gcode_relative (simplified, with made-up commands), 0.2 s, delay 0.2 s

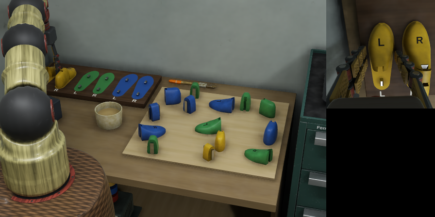R 808 368 832, 7 0 -100, -2 -100 0, 55. Base. Camera -885 -600 1822, 81 24 -53, 27 -96 -2

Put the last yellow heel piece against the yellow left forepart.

G91 G1 X-1.6 Y-4.6 Z30.2
